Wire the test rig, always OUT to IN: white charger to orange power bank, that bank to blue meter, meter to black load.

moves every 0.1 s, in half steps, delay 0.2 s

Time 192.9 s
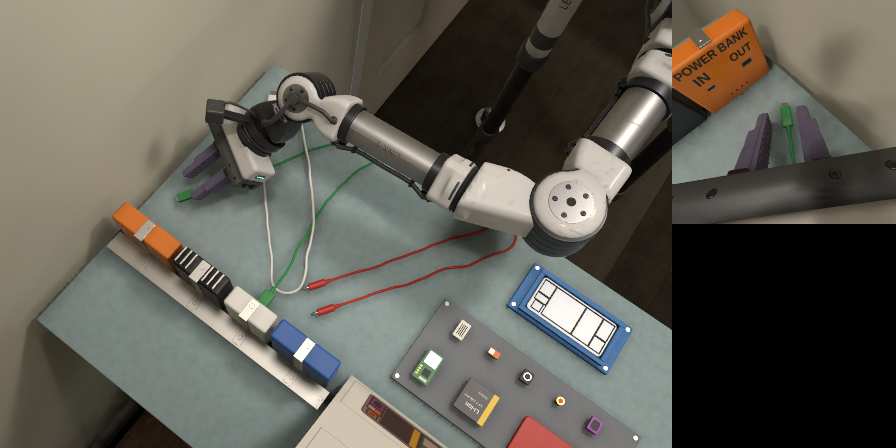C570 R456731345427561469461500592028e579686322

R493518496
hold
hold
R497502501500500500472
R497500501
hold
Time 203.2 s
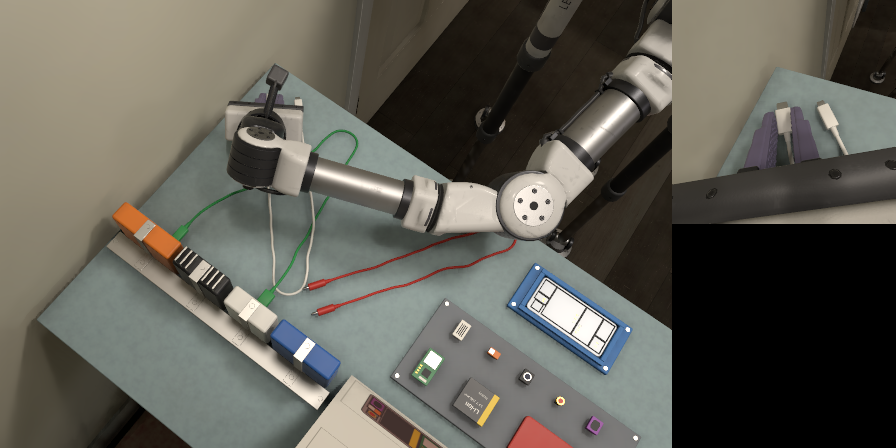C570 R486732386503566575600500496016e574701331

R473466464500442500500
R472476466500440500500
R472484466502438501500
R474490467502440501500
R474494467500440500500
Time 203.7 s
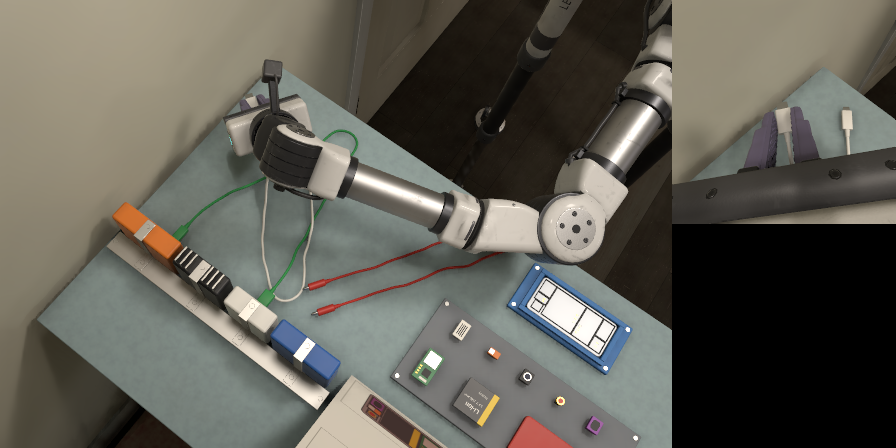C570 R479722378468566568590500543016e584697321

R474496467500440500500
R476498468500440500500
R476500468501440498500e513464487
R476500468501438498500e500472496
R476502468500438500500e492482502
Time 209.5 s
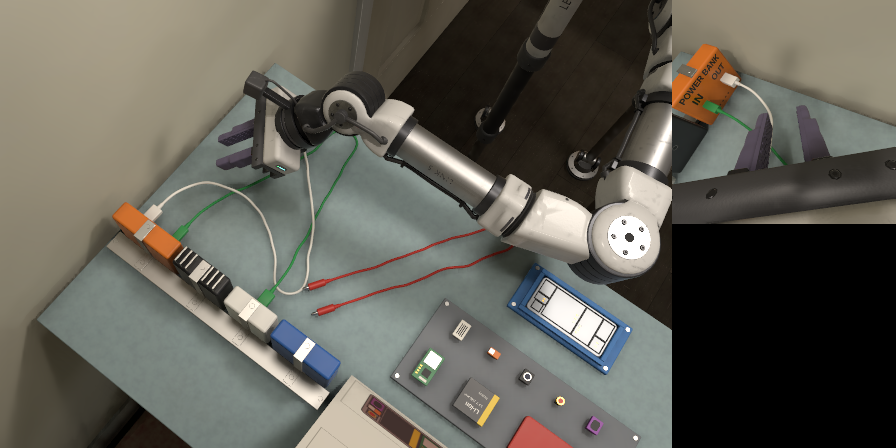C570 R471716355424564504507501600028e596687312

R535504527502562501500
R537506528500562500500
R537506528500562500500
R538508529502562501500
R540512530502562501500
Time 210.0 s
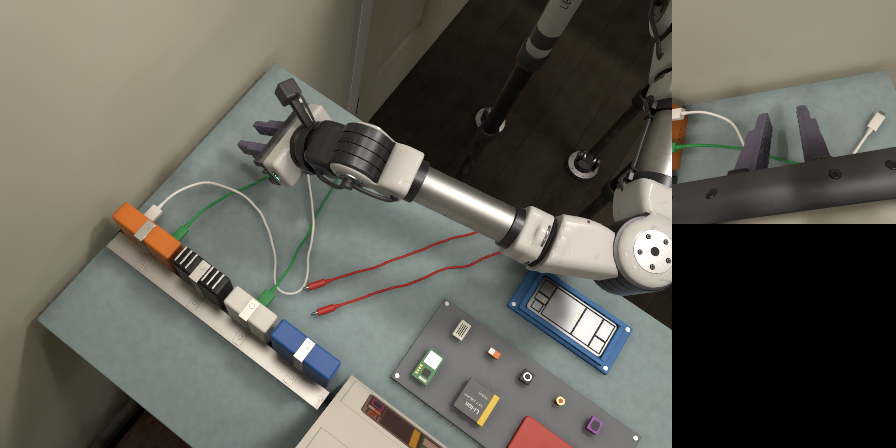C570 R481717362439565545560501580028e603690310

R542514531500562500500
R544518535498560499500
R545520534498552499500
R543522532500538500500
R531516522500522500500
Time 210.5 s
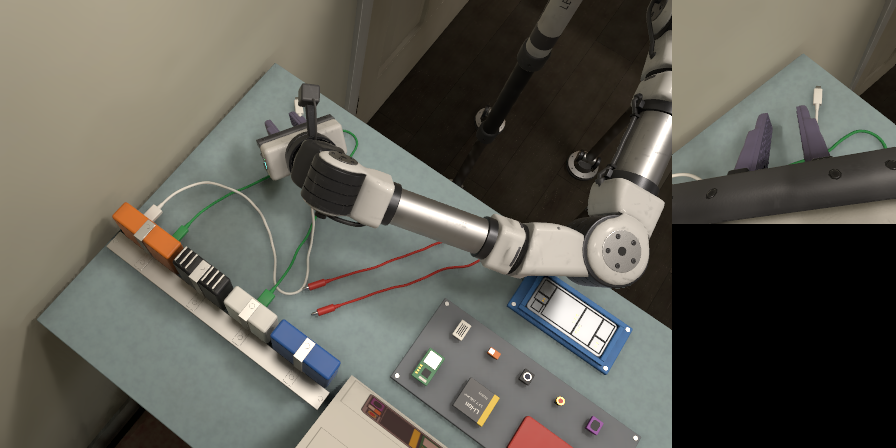C570 R492721371473565571594500535028e596697314

R515508510
hold
hold
hold
R496514521500502500500
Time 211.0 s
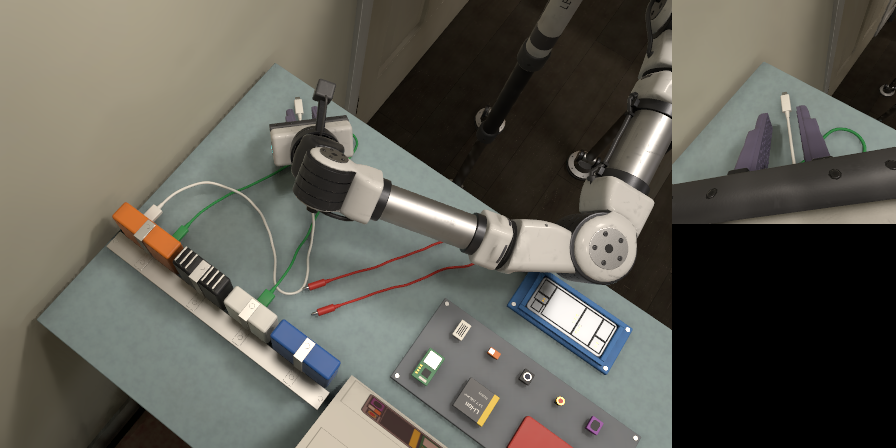C570 R499724375487565575599500517028e595700316

R494530539500504500500
R493540545500504500500
R494542539500504500500
R496540528
R498532515
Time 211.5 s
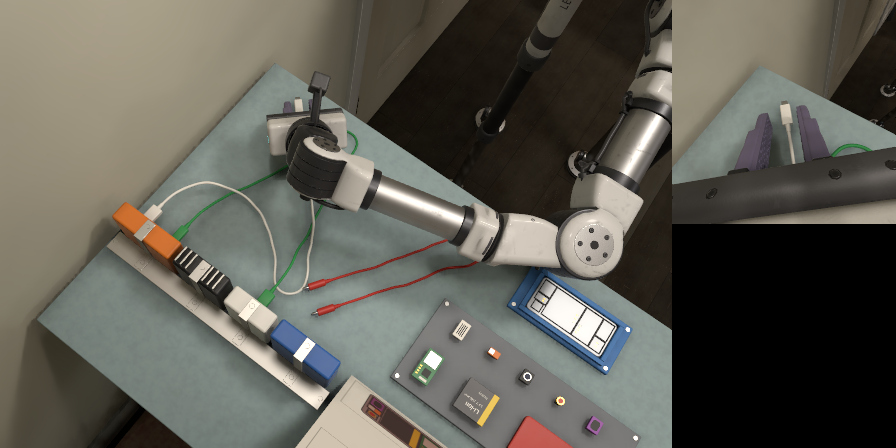C570 R498731383489565575599500514028e592702318

R498516506
R499506502
hold
hold
R499504502500500500472
R499502502
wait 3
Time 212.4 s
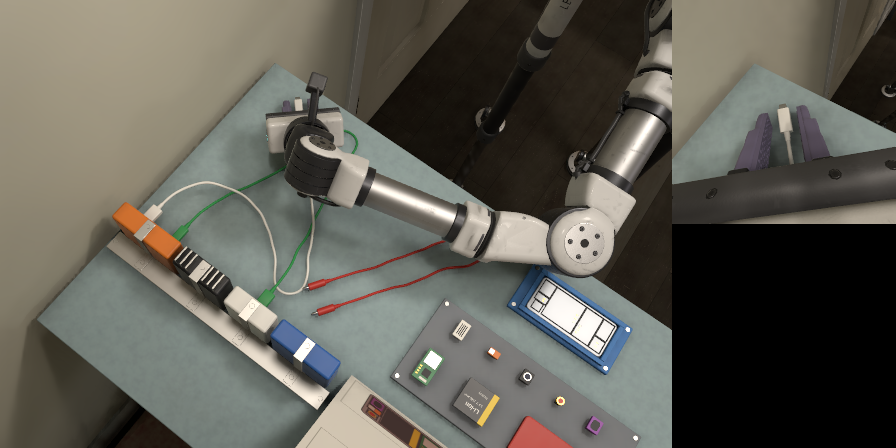C570 R497735386490564576599500513028e591705320

hold
hold
hold
R506472494500498500500
R511440486500492500500
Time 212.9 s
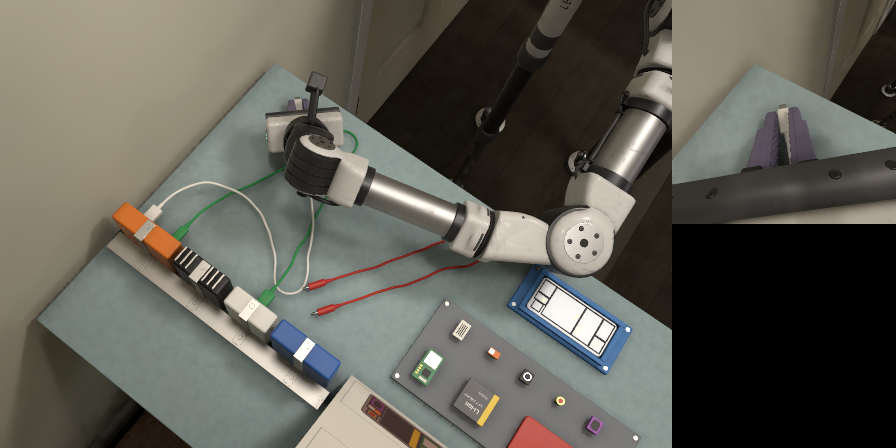C570 R497735386490565576599500513012e591705320

R524414470500476500500
R536408454500460500500
R549420439500450500500
R556440427501444498500
R561462420501442498500
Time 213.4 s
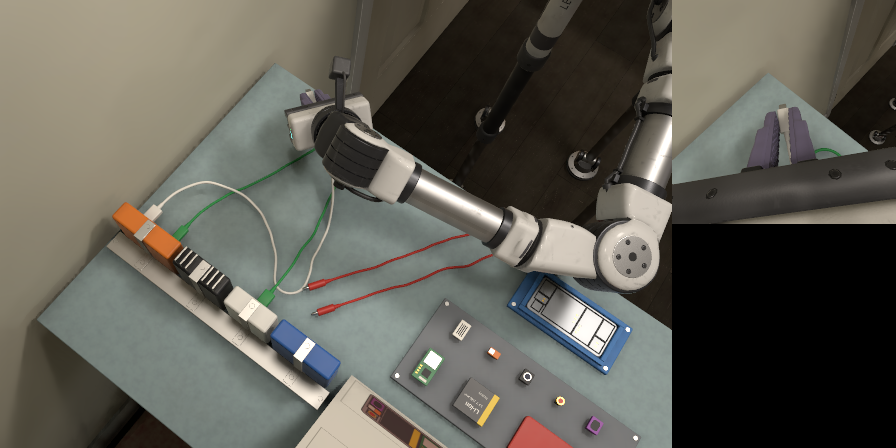C570 R503717378473565571594501535012e601699312

R561478420500442500500e634486479
R557488422500440500500e627488491
R552494422500440500500
R550496422500442500500
R547498423500442500500
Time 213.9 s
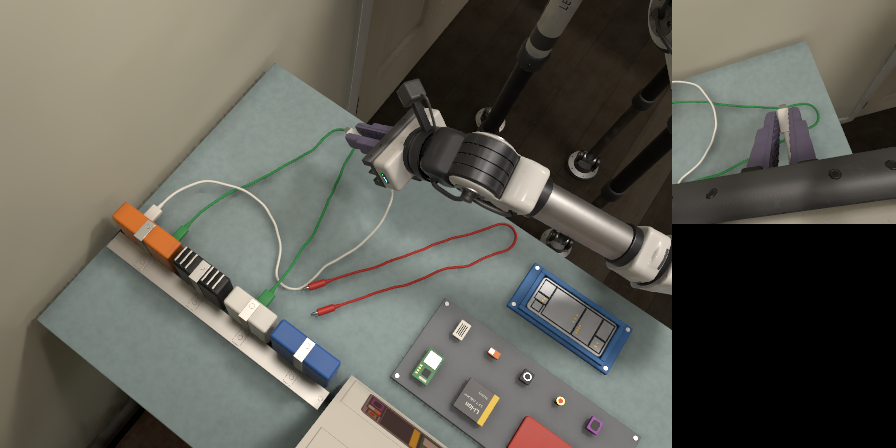C570 R519709357439564546561501580012e636693305

R543502421500440500500
R542504420500440500500e569492518
R540506419501440498500
R537508417501440498500
R530510412500440500500
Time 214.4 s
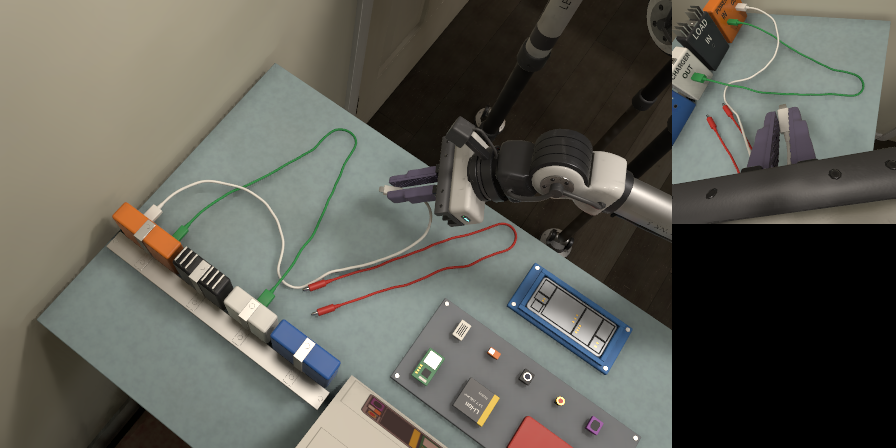C570 R532708335423564507509501600012e661687308

R522512410499440502500
R504520405498440499500
R479528406498440499500
R447538419498440499500
R422542433500442500500
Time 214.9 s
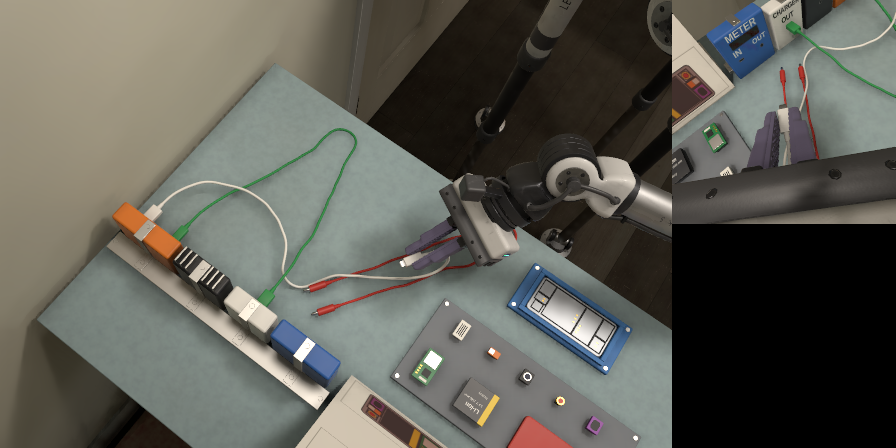C570 R537712311431564465455501589012e665690310

R413542440500448500500
R420540444498458499500
R440532452498476499500
R459524464
R480514480
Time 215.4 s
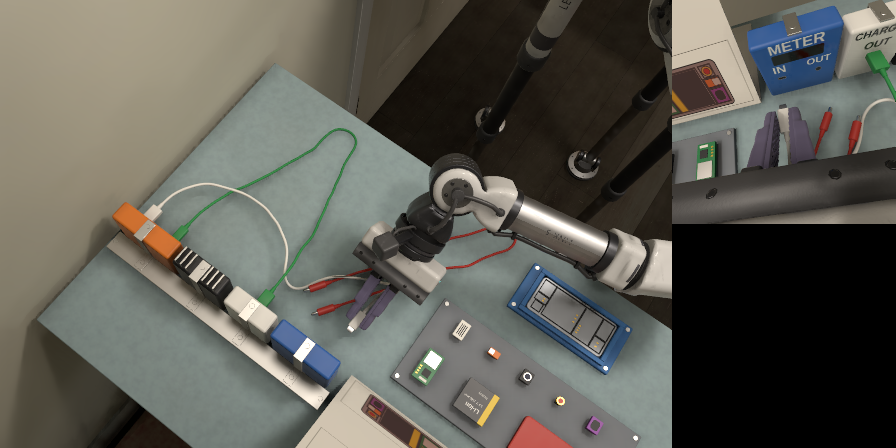C570 R518723293454563438420501560012e634695305

hold
hold
hold
R491500492
R485500483
R486500484
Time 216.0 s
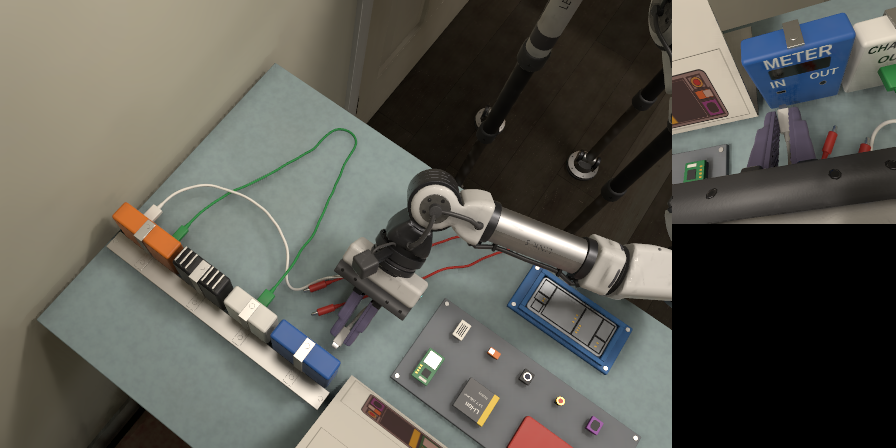C570 R514725289455563437419501559012e628696306

R490500489
R490500489
R491500487
R490500486
R487500482
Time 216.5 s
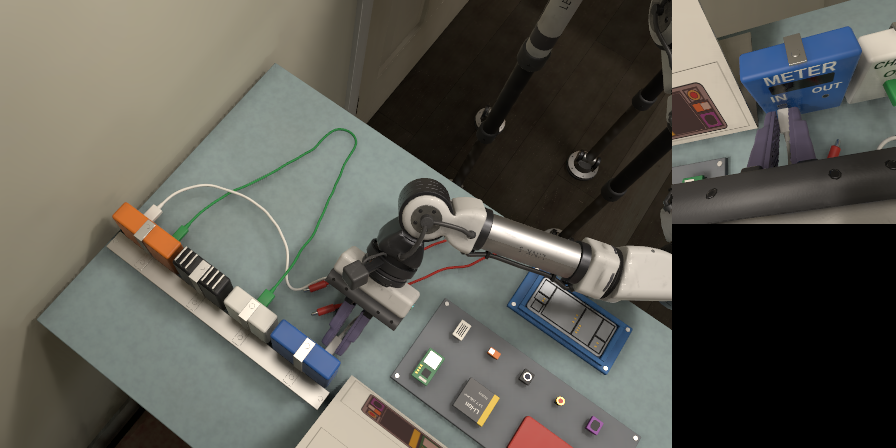C570 R511725286455564438420501559012e626696306

hold
R492500490498500503500
R498500496
R502500501
R501500503
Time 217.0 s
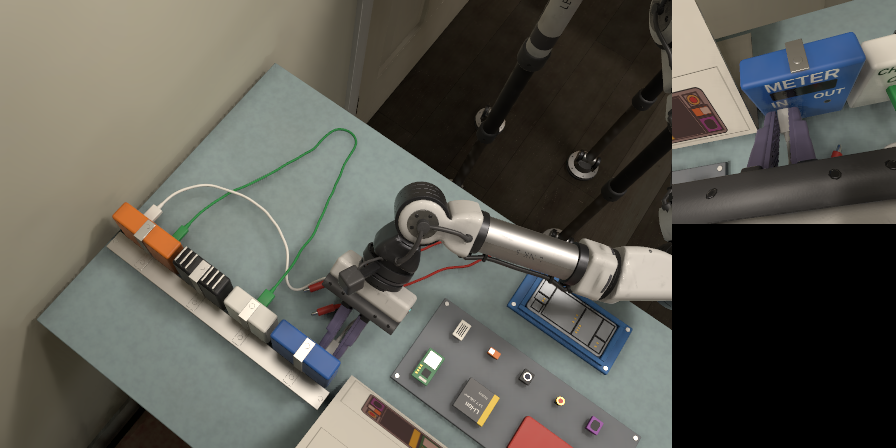C570 R510725285456564438419501559012e625696306

hold
hold
R501500503500500500515
hold
hold
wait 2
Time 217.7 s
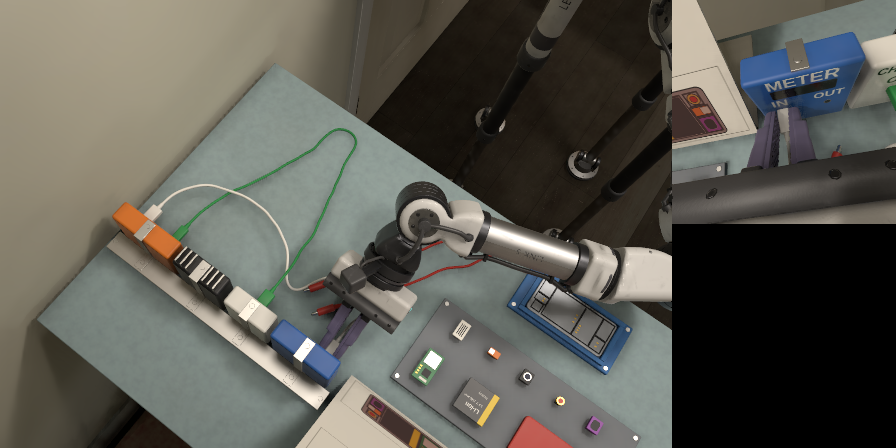C570 R510725285455563437419501559012e626696306

hold
R506488506
R513470518
R518464535500510500500
R522474552500528500500
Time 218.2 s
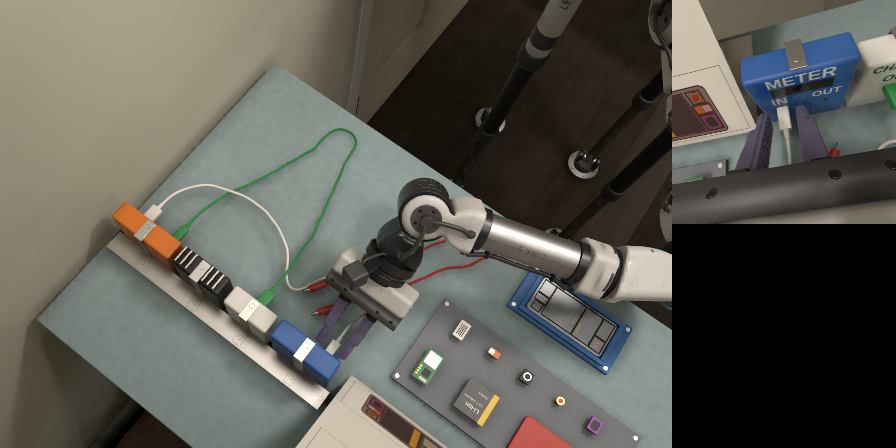C570 R511723286455563437419501559027e626696306

R522492562500542500500e563494498
R520506562502548501500
R515514555502542501500
R511518545502528501500
R508514531500514500500
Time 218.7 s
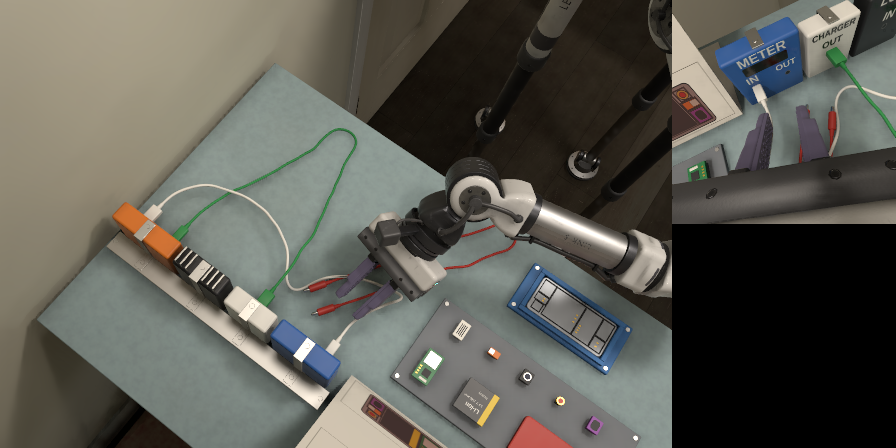C570 R517720301437563454441500581027e639694305

R503506514
R500502504
hold
R500500500
R490508494
R473524483500502500500
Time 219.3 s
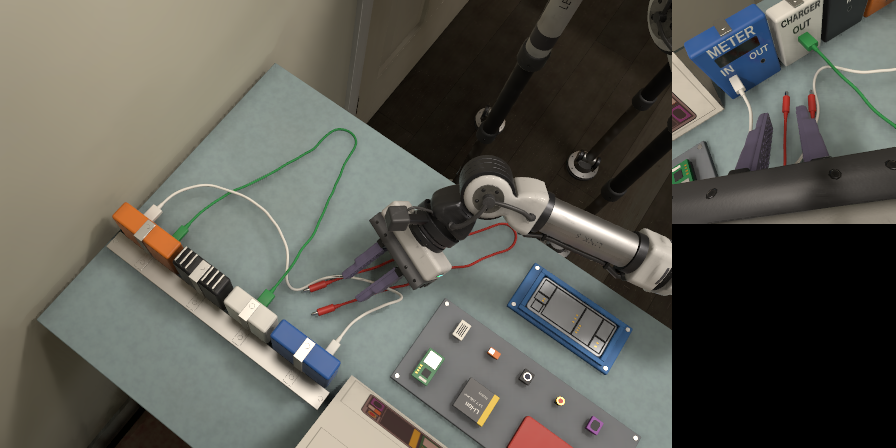C570 R518722306433563460449500586027e644696306

R463540476500504500500
R463548476
R470544483500502500500
R480538490
R489526495e492506502
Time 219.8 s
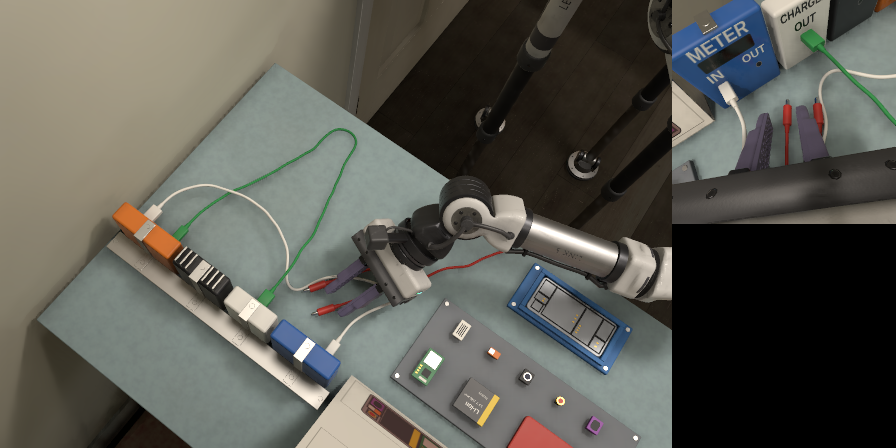C570 R510731302433563462451500587027e638701307

hold
hold
hold
R497504498502500501473
R497502498
hold
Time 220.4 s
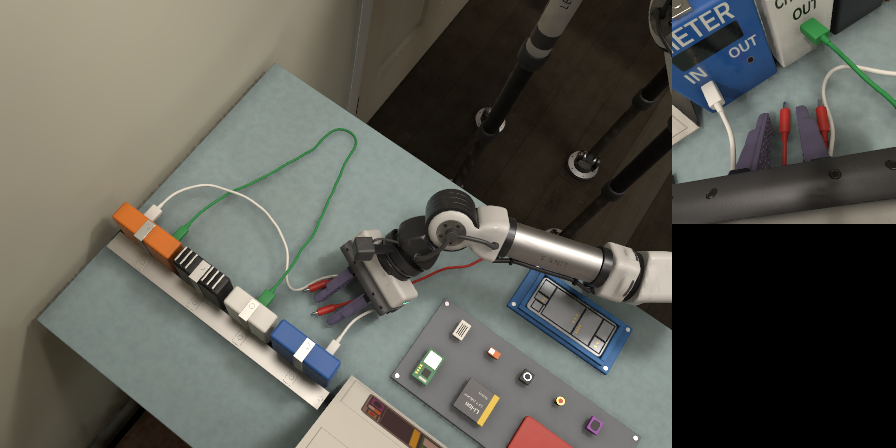C570 R509735301433563462451501587027e637701307

hold
hold
hold
hold
hold
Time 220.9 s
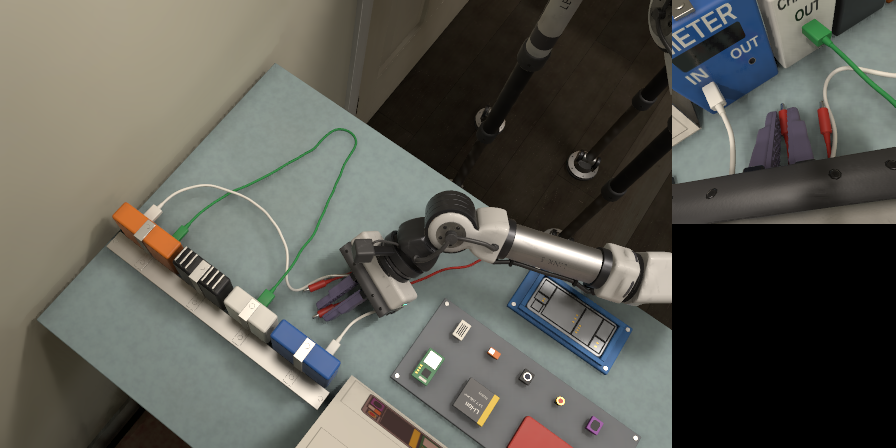C570 R508735300432563462451500587009e637702307

R499476502501492498500
R497454501500480500500
R497448498498460499500
R493460496497446501500
R485482486497450501500
R477500476498466499500
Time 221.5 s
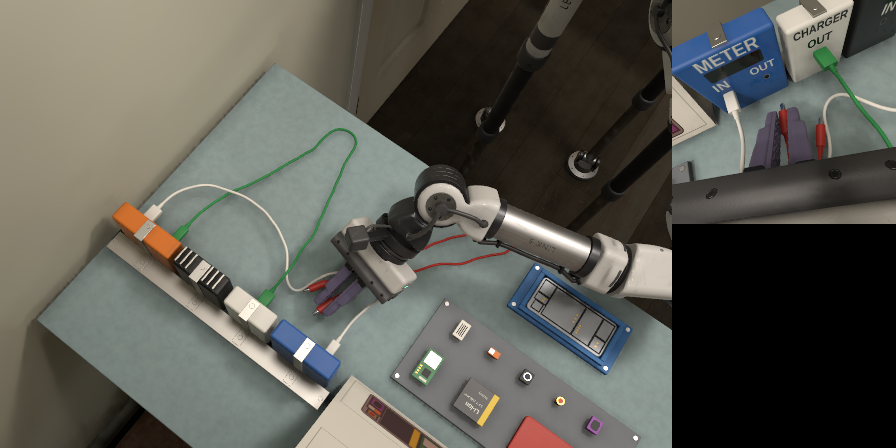C570 R508726300442563449434500575009e631699306

R484504480498482499500
hold
hold
hold
R494502491
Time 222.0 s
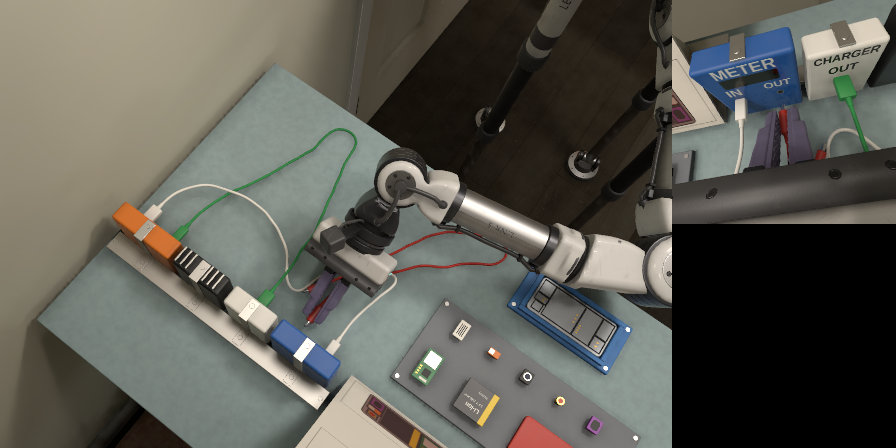C570 R504725297455562436419501559009e617699308

R487502482
R486500484
R489498488
R490498489
R490500486
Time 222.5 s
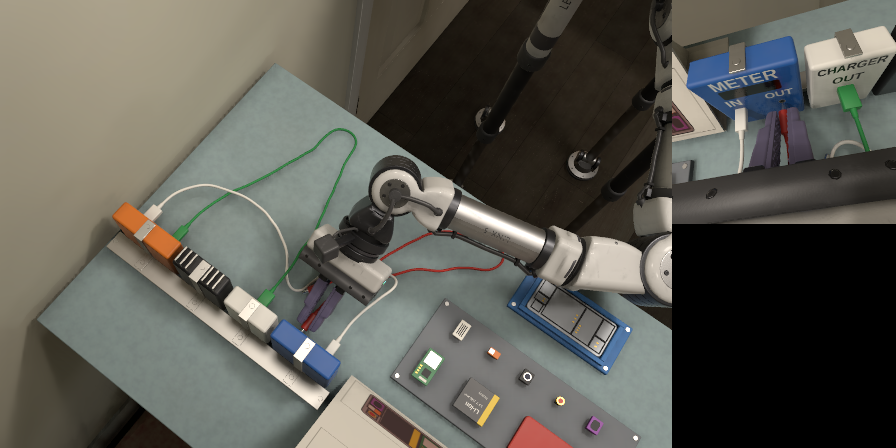C570 R502725293455562436419501559009e616698308

R487500482
R487500482
hold
hold
R498500496
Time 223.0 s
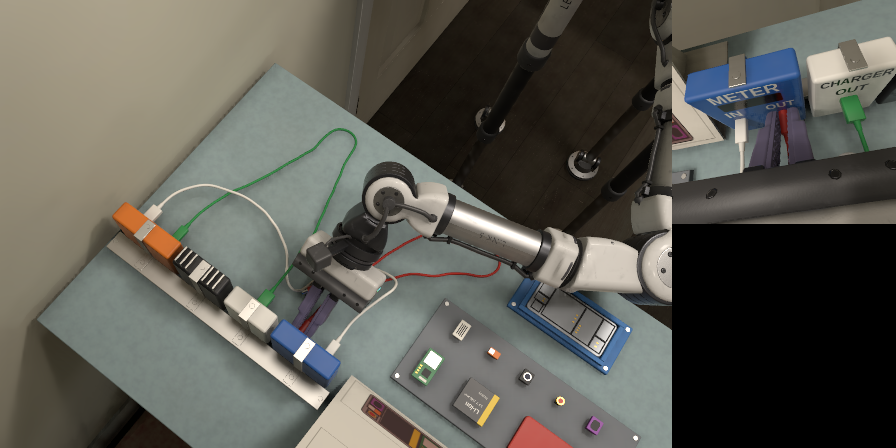C570 R501725291455563437419502559009e614698308

R502500501
hold
hold
R502500501502500501518
hold
R501500503500500500500
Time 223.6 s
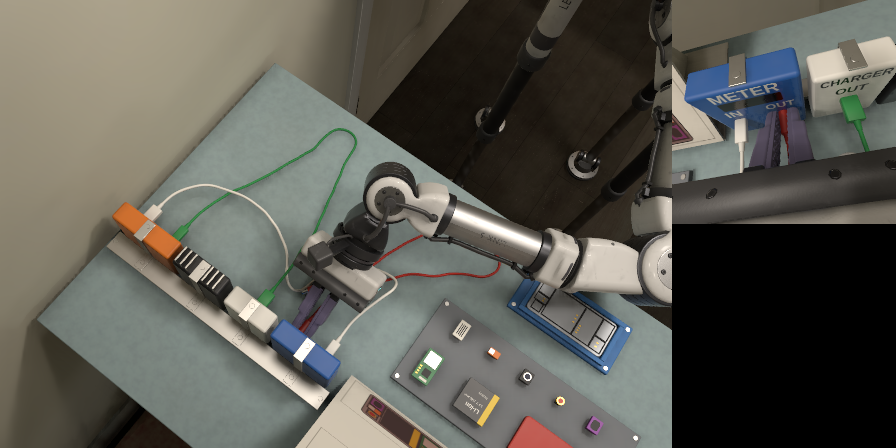C570 R501725291454562436419501559009e615698308

hold
hold
hold
R502496501
R509480513
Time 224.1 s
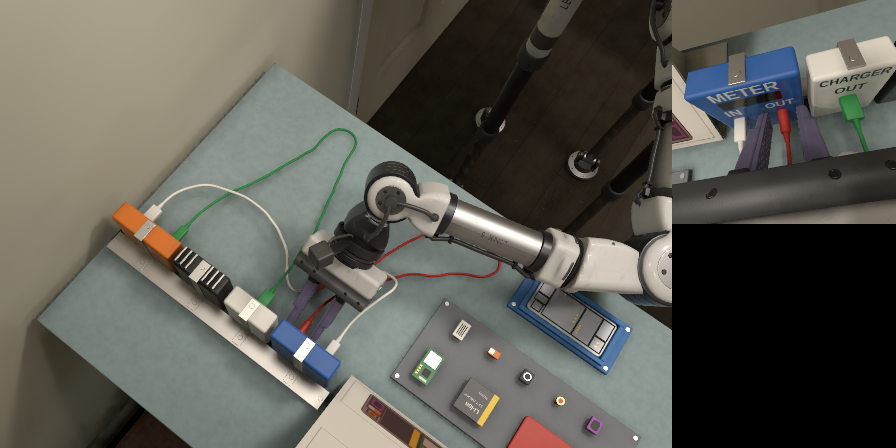C570 R501725292454562437419501559027e615698308

R521464527500502500500
R533468549500518500500e538482489
R539482565501534498500e562492488
R540498568503544499500e576504492
R537508564503546499500e580512497
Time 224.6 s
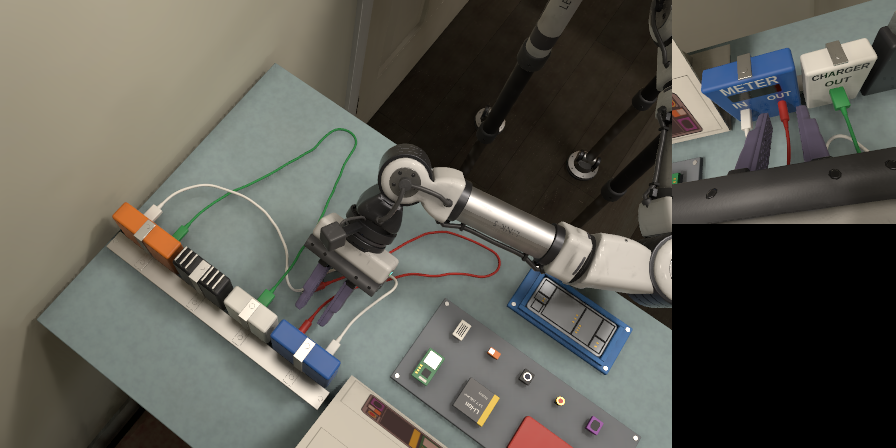C570 R505720298451562439423501563027e619696307

R530514553501534498500e559512500
R522514543501520498500e535508501
R511510524
R505504508
hold
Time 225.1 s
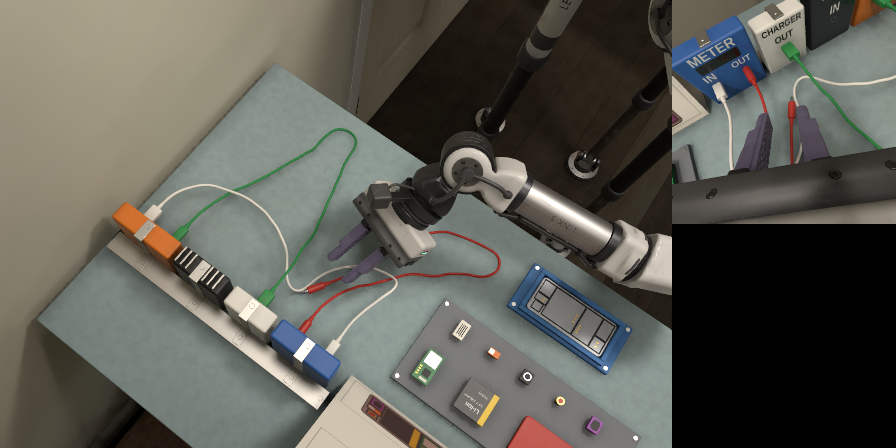C570 R513721313435563459447501585027e635698306

hold
R492516490500500500485
R486534481
R486546481
R488548485
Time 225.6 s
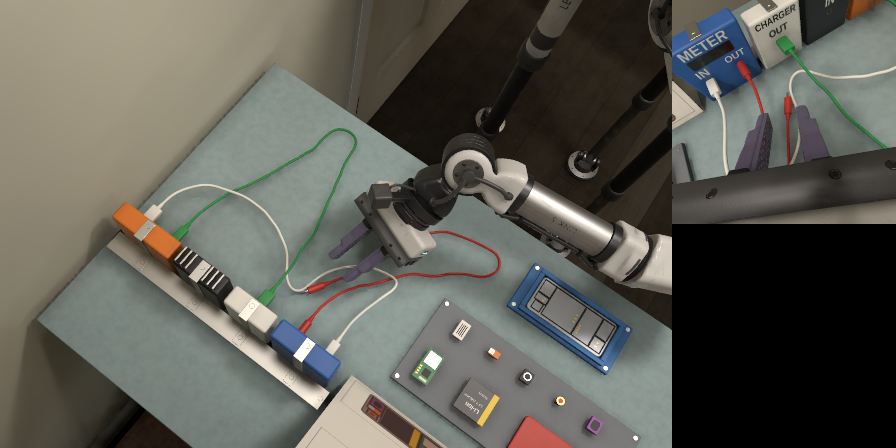C570 R513725312435564459447500585027e635700306

R493540493
R497530498
R500516500
R501504498502498501500
hold
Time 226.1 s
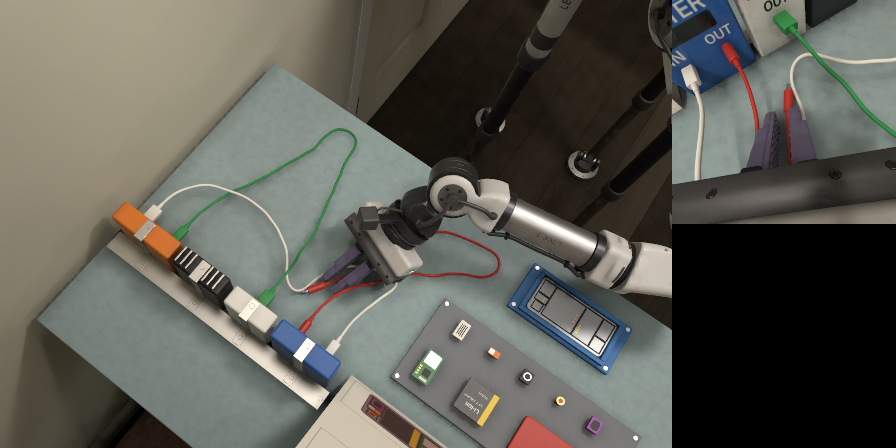C570 R511734310434564459448501585012e635705308

R500500500500500500500
hold
R500500500500500500512
hold
hold
hold
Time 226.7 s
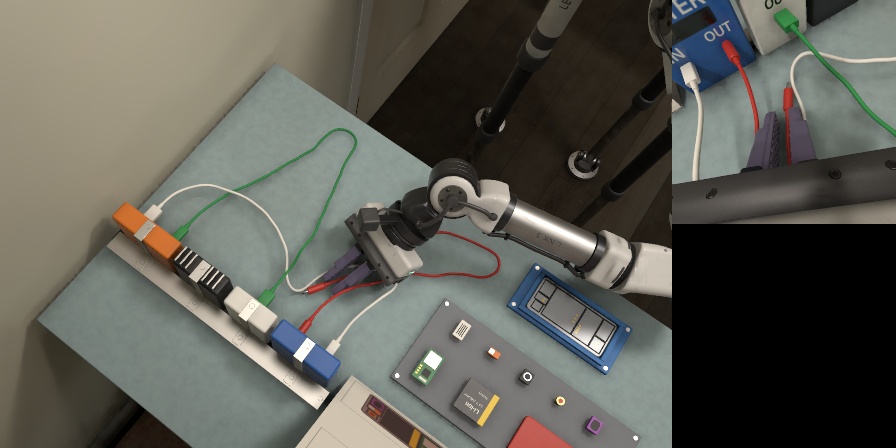C570 R511734310434564459447500585012e636705308

hold
hold
R497500505
R492500512
R486500510
R481500497
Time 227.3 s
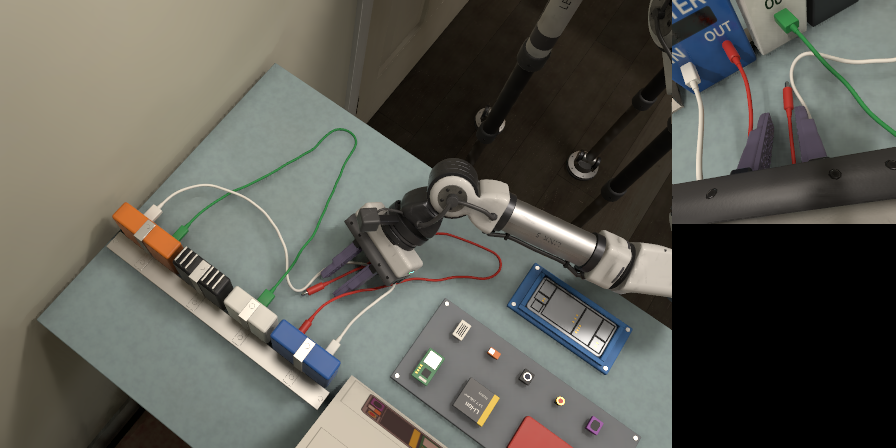C570 R510734311435564459447500585024e634705308

R476500485
R476500482
R483502486
R493504493
R497506498
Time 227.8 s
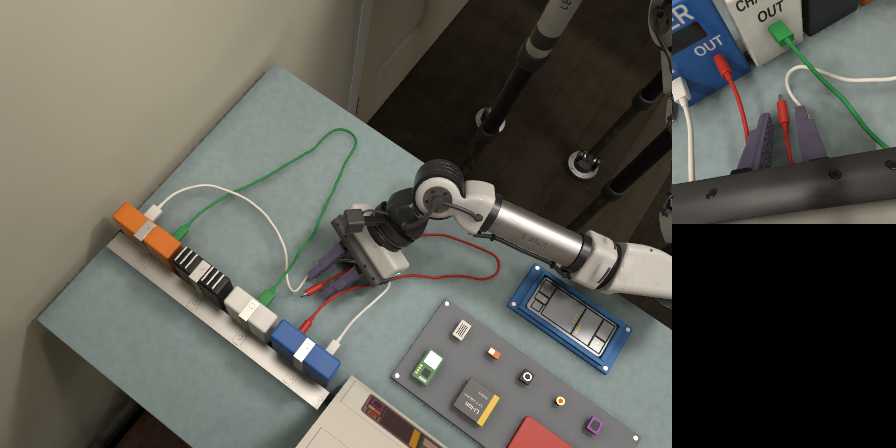C570 R505734310435564459447500585024e630705308

hold
hold
R495504497500500500476
R493502496
hold
hold
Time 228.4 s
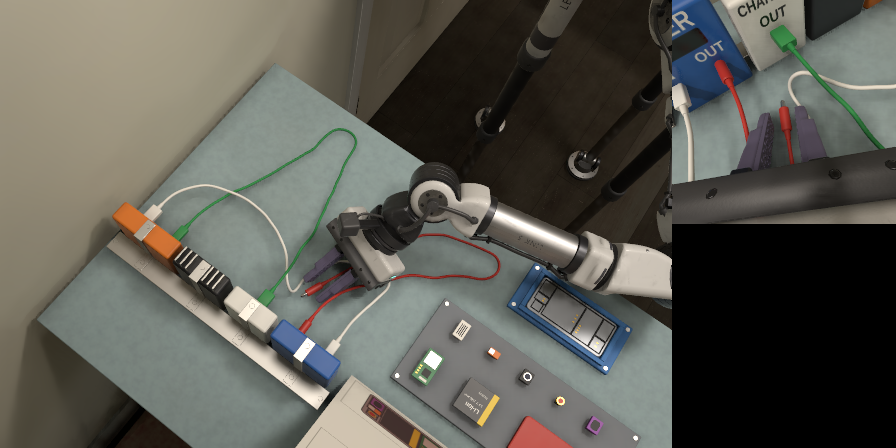C570 R504735308435564459447500585024e630705308

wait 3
R499502502
hold
hold
R488468507500498500500e480476494
R473438516500492500500e452460493
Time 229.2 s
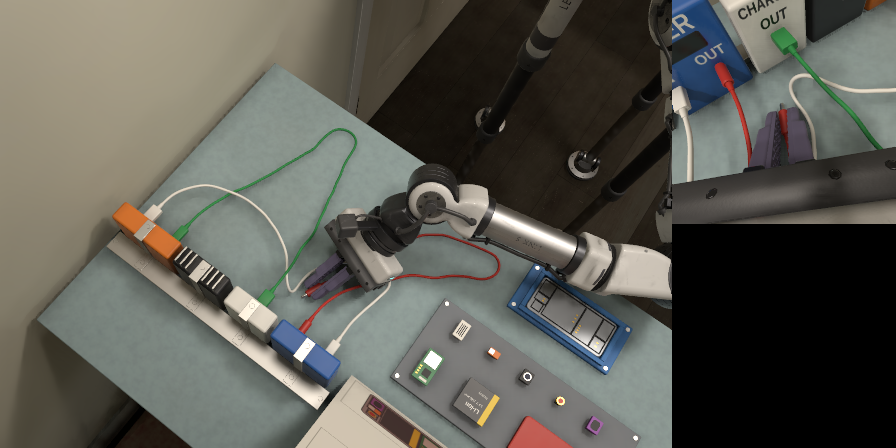C570 R504735308435563459447500585009e629705308

R444428528498474499500e398458504
R418440540498458499500e349464525
R402474549498454499500e328472549
R402510546497458501500e345462560
R419524527499474502500e395468549
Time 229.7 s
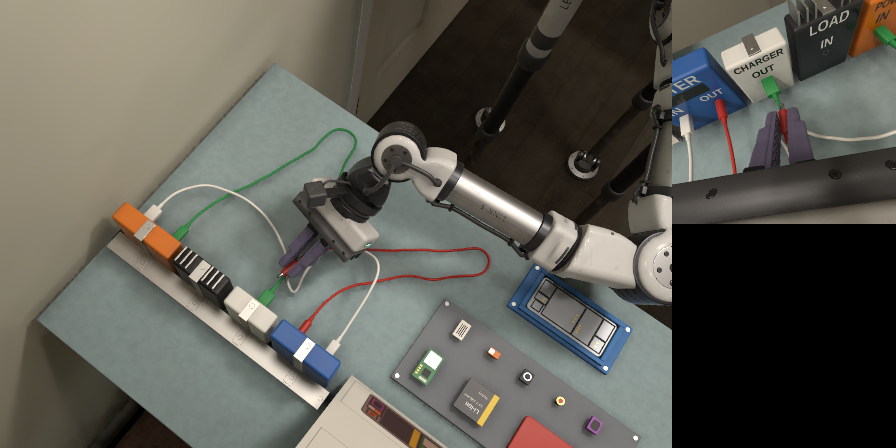C570 R490721315445564446430501571009e599695312

R441520503499490502500
R470512495
hold
hold
hold
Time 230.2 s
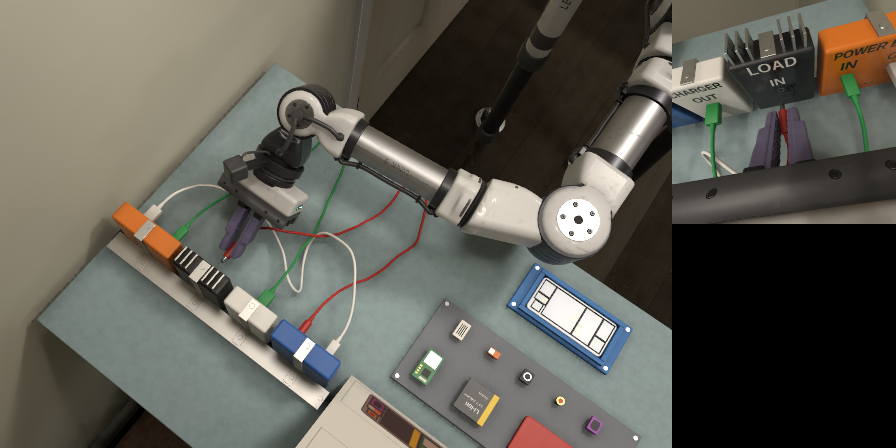C570 R474725319455563437419501559009e583692320

hold
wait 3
R497500498
R492502490
R487502482
R487500482
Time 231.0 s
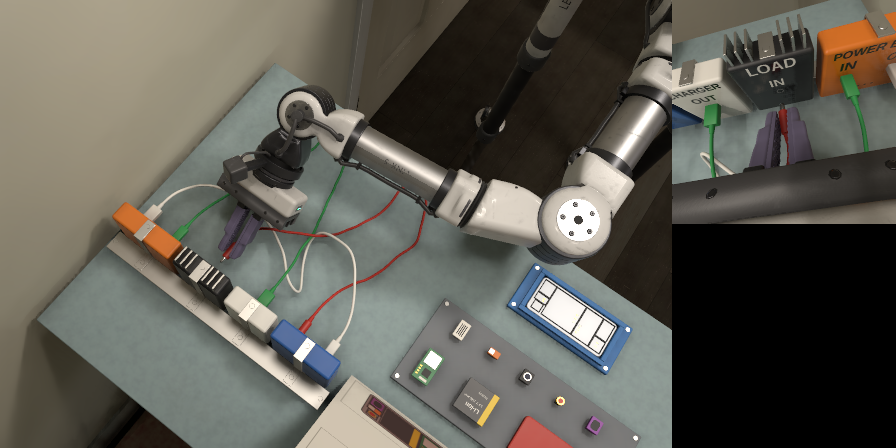C570 R474725319454563437419501559009e583692320

R490498486
R490500489
R490500486
R486500484
R487500482
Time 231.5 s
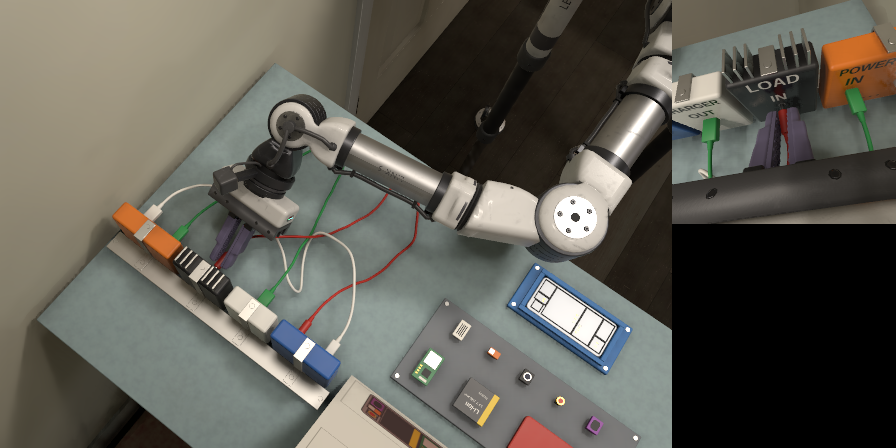C570 R471725315455563437419501559009e582691321

R488500485
hold
R496500495
R500500500
R502500501
